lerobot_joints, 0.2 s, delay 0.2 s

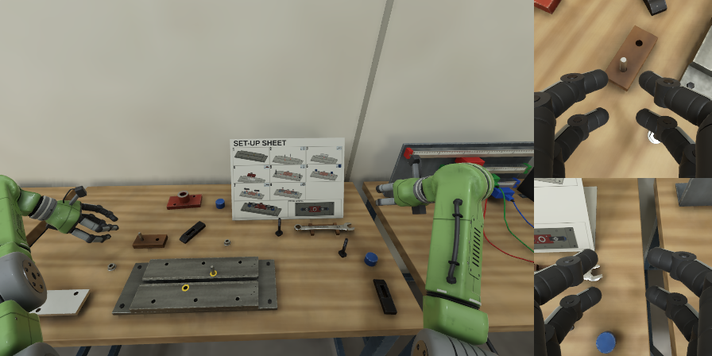R joints 24 -6 97 32 47 -97 99, 650 -372 209, 71 0 -71, 0 -100 0, 39, tips 18 -28 147, 18 28 147, -18 28 147, -18 -28 147. L joints 40 58 26 14 86 -128 42, 635 463 115, 32 -55 -77, -87 -50 0, 24, tips 18 20 146, 18 -20 147, -18 -20 146, -18 20 146. Torso joints 674. Base. Camera 122 -1 657, 81 -2 -58, -2 -100 0
{"right_j1.pos": 24.3, "right_j2.pos": -5.6, "right_j3.pos": 96.7, "right_j4.pos": 31.9, "right_j5.pos": 46.6, "right_j6.pos": -97.1, "right_j7.pos": 99.0, "right_grip.pos": 31, "right_thumb_x.pos": 18.4, "right_thumb_y.pos": -27.6, "right_thumb_z.pos": 146.6, "right_index_x.pos": 18.4, "right_index_y.pos": 27.8, "right_index_z.pos": 146.5, "right_middle_x.pos": -18.4, "right_middle_y.pos": 27.8, "right_middle_z.pos": 146.5, "right_ring_x.pos": -18.4, "right_ring_y.pos": -27.8, "right_ring_z.pos": 146.5, "left_j1.pos": 40.5, "left_j2.pos": 58.0, "left_j3.pos": 25.5, "left_j4.pos": 13.9, "left_j5.pos": 85.6, "left_j6.pos": -128.1, "left_j7.pos": 42.1, "left_grip.pos": 19, "left_thumb_x.pos": 18.4, "left_thumb_y.pos": 20.0, "left_thumb_z.pos": 146.5, "left_index_x.pos": 18.4, "left_index_y.pos": -20.2, "left_index_z.pos": 147.0, "left_middle_x.pos": -18.4, "left_middle_y.pos": -20.1, "left_middle_z.pos": 146.4, "left_ring_x.pos": -18.4, "left_ring_y.pos": 20.1, "left_ring_z.pos": 146.4, "t1.pos": 674.1, "forward.pos": 0.0, "left.pos": 0.0, "turn_left.pos": 0.0}

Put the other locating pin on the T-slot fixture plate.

{"right_j1.pos": 24.2, "right_j2.pos": -5.6, "right_j3.pos": 96.7, "right_j4.pos": 31.9, "right_j5.pos": 46.6, "right_j6.pos": -97.1, "right_j7.pos": 99.0, "right_grip.pos": 32, "right_thumb_x.pos": 18.4, "right_thumb_y.pos": -27.8, "right_thumb_z.pos": 146.6, "right_index_x.pos": 18.4, "right_index_y.pos": 28.1, "right_index_z.pos": 146.6, "right_middle_x.pos": -18.4, "right_middle_y.pos": 28.1, "right_middle_z.pos": 146.6, "right_ring_x.pos": -18.4, "right_ring_y.pos": -28.0, "right_ring_z.pos": 146.6, "left_j1.pos": 29.7, "left_j2.pos": 53.1, "left_j3.pos": 29.9, "left_j4.pos": 19.2, "left_j5.pos": 64.1, "left_j6.pos": -127.1, "left_j7.pos": 49.1, "left_grip.pos": 19, "left_thumb_x.pos": 18.4, "left_thumb_y.pos": 20.1, "left_thumb_z.pos": 146.5, "left_index_x.pos": 18.4, "left_index_y.pos": -20.3, "left_index_z.pos": 146.9, "left_middle_x.pos": -18.4, "left_middle_y.pos": -20.2, "left_middle_z.pos": 146.4, "left_ring_x.pos": -18.4, "left_ring_y.pos": 20.2, "left_ring_z.pos": 146.4, "t1.pos": 674.0, "forward.pos": -0.2, "left.pos": -0.1, "turn_left.pos": 0.0}
